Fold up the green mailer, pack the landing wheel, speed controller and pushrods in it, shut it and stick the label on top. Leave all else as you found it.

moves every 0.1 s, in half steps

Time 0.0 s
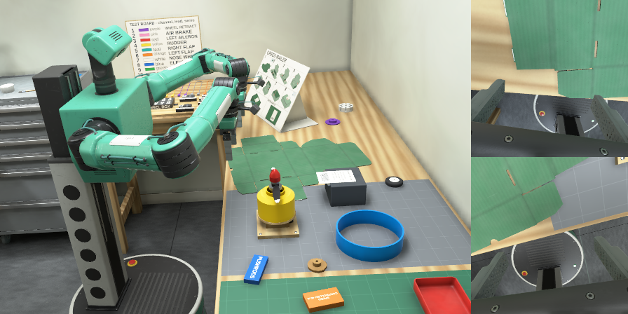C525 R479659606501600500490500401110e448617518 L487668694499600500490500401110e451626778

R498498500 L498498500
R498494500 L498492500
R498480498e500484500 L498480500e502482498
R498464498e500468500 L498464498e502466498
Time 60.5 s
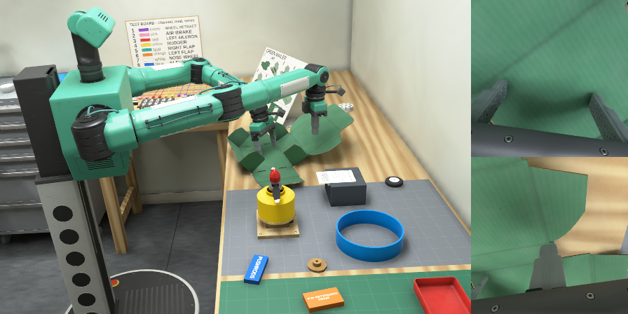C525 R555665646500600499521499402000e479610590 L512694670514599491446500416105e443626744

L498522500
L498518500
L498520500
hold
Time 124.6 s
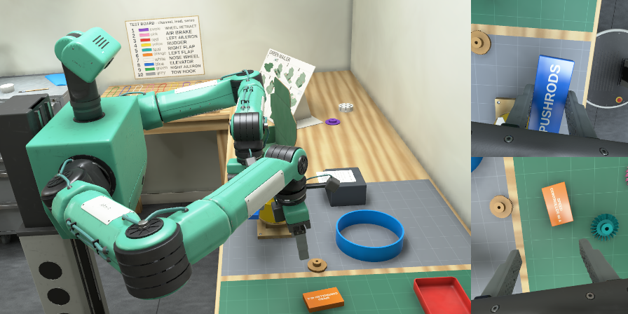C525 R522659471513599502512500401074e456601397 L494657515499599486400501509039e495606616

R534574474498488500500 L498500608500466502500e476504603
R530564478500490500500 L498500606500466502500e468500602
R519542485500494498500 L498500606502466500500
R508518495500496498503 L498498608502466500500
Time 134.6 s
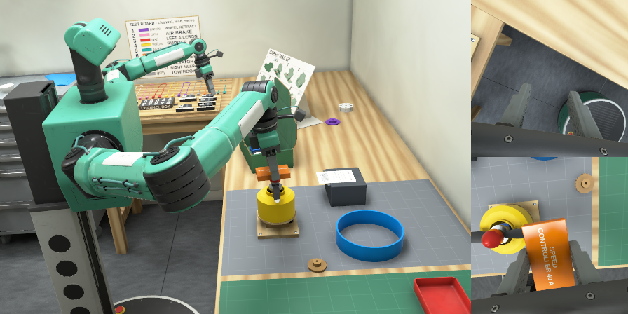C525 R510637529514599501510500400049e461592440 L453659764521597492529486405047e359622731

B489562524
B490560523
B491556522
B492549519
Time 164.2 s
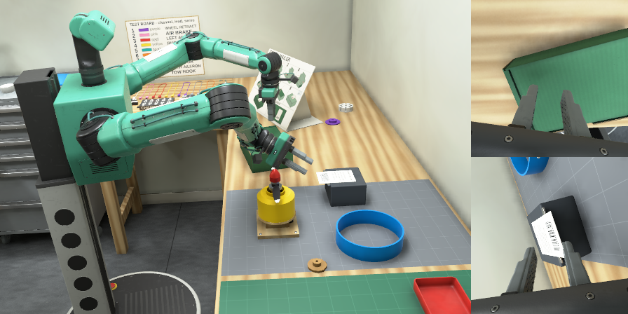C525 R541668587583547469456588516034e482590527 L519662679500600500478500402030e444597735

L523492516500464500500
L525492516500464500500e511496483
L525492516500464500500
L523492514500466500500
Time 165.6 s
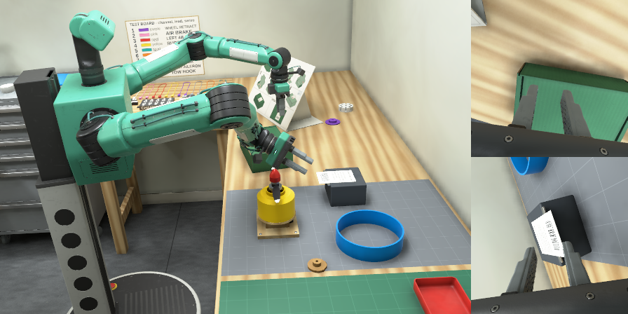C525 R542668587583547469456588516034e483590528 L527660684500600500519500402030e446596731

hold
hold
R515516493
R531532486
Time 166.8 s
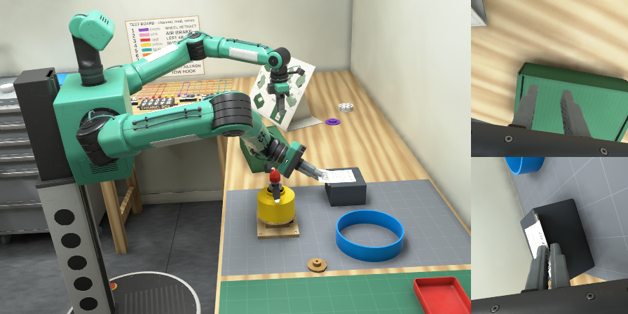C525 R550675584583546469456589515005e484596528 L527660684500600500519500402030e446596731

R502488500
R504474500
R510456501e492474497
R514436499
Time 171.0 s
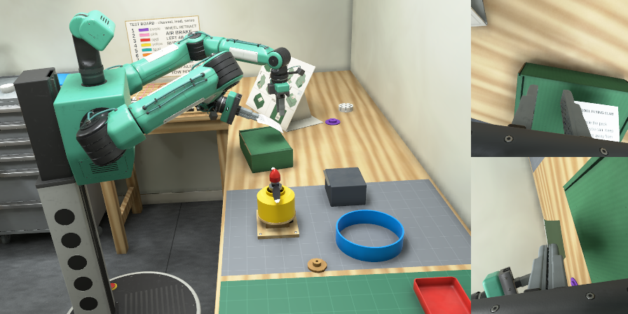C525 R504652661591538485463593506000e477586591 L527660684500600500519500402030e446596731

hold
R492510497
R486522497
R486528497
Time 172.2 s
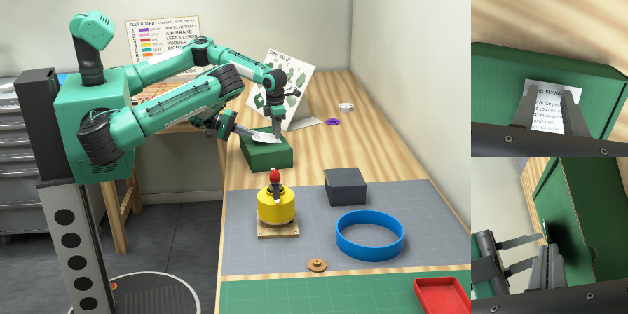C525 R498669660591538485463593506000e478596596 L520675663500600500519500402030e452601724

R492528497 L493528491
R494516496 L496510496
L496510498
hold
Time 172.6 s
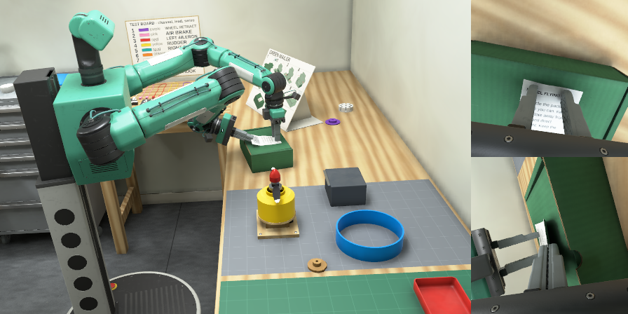C525 R498673660592537486463593505000e478599598 L520677663500600501520501402030e452601723

hold
R498496496500500500510
R498492496500502500520
R496486498502502500500
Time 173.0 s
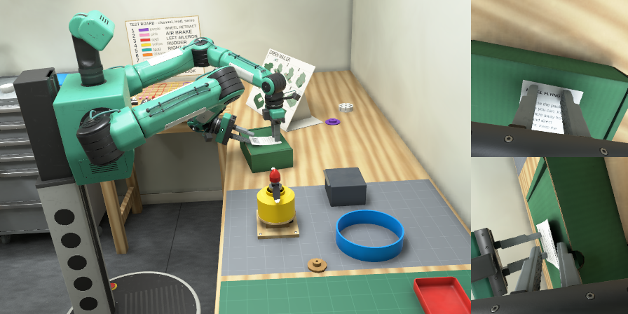C525 R497672660592537485463593505020e478599598 L520677663500600500520500402029e452602723

R494484498
R492486497
R486492499
R468496500
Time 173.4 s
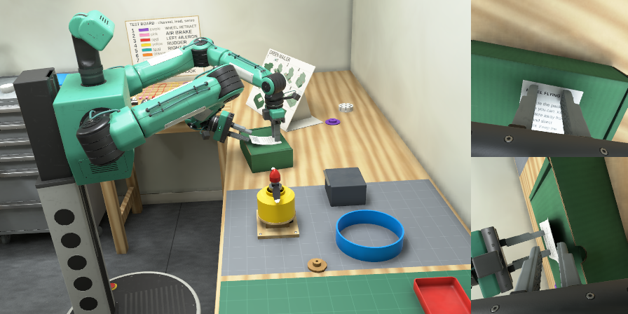C525 R495670660592537486463593506020e478598597 L520677663500600500520500402029e452602724

R450498500500500502500
R438508499501500510500
R438524495503500520500
R465550491503500518500
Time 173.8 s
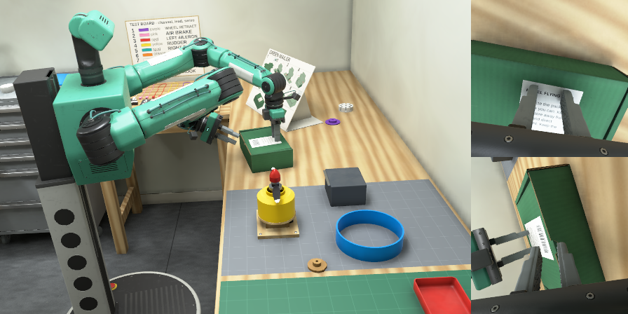C525 R482674660587547486454589507020e477600600 L520677663500600500520500402029e452602723

R497568490503500512500
R521554492
R531526494 L496506498
R518508497 L482506495
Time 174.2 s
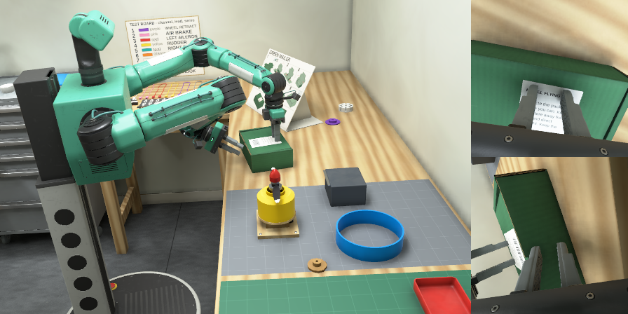C525 R487684659586550487451587508020e479607598 L520677663500600500520500402029e452602724

L465508491
R500498498 L455508491
L453508490
R502498498 L455508491
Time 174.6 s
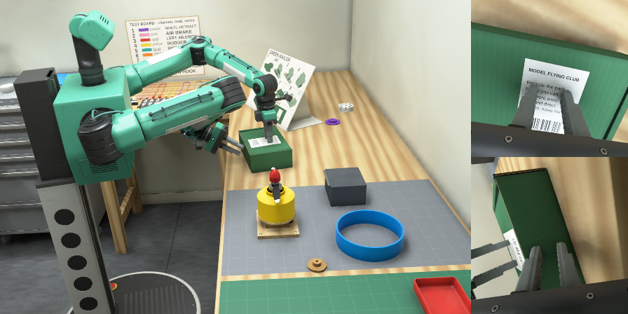C525 R486684659586550487451587507020e479607598 L512677661502600500520500402030e450601727

L453508488
L453508490e493496510
L451508490
L451508490
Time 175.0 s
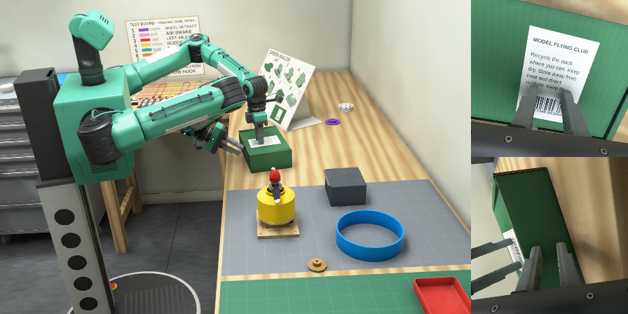C525 R486684659586550487450587507019e479607598 L504677659502600500520500402030e447599730

L455508491
L468508494
hold
hold
hold
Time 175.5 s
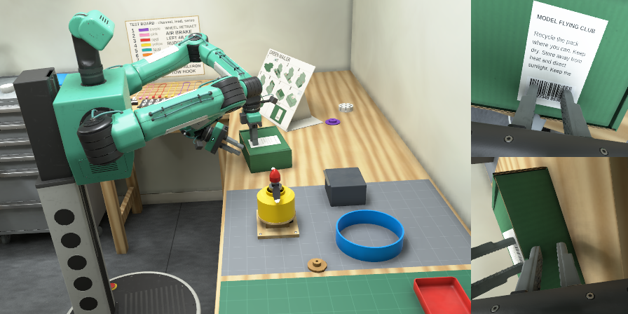C525 R486684659586550487451587507020e479607598 L499678658501600500520500402030e446598732

R489470485501500512515 L493470514500500502512
R480444472504500524529 L492438531500500502524
R484432469506500531500e513430435 L492430552e463470535
R494432469506502531514e507424430 L487444571502502502511e455476545
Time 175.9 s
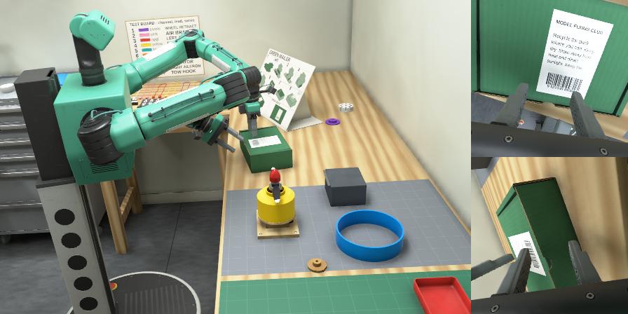C525 R484674654577563488438578509049e482598588 L498668665500600500520500402054e441594737

R505432466506502531500e512446415 L488452583e452486549
R513438457504500530514 L492458584500500500512e450492548
R522444443504500528500 L492458582e451494544
R527450436504500526500 L490458581e451496540
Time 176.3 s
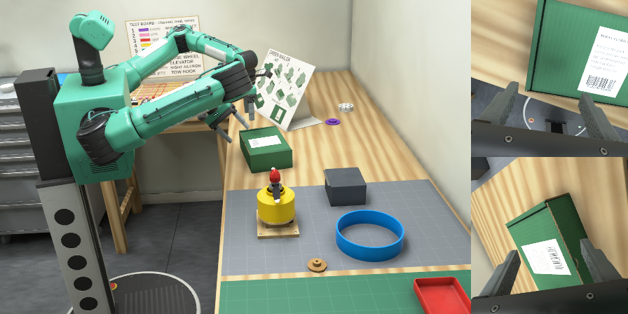C525 R487661645560579490422561512077e484588567 L496658685500600499519499402077e429591749

R525454438504500524500 L488460575e455496535
R520460445503500520500 L489466567
R515474463501500514500 L495476546
R507488480501502508500 L498488522
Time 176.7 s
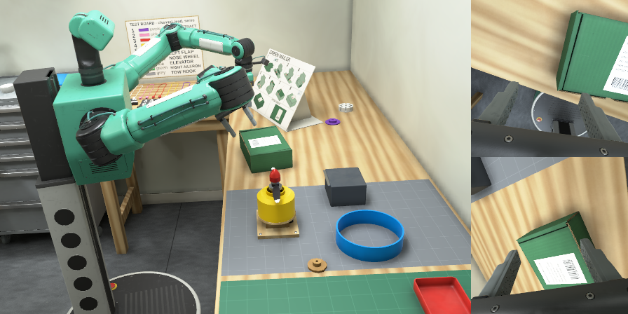C525 R491652634548588493413548513077e485586549 L495651699500600500519500402077e420591755

L499494508
R500498496500500500500
hold
L496498496
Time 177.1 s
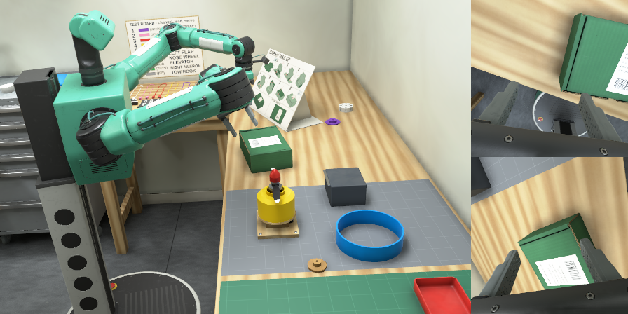C525 R492652633546588493413547513077e485586547 L495650701500600500519500402077e419591756

hold
hold
hold
hold
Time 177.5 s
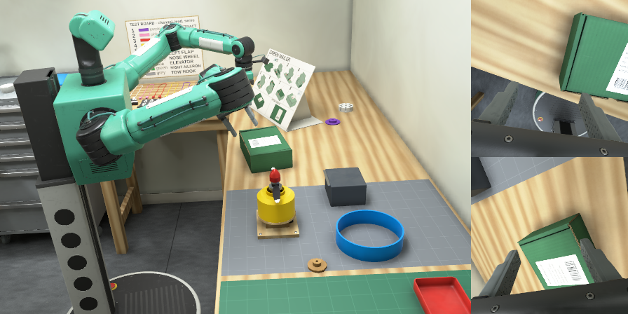C525 R492652633546588493413547513077e485586547 L495650700500600500519500402077e419591756

hold
hold
hold
hold
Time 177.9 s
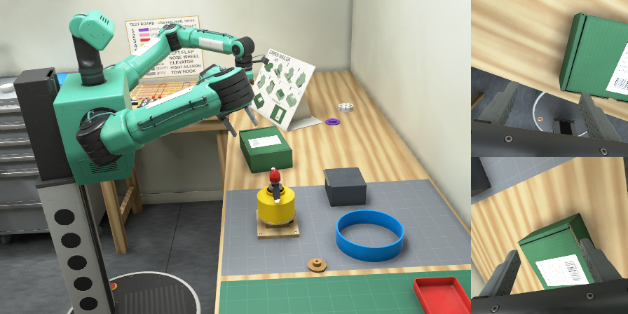C525 R492652633546588493413547514077e485586547 L495650700500600500519500402077e419591756

done
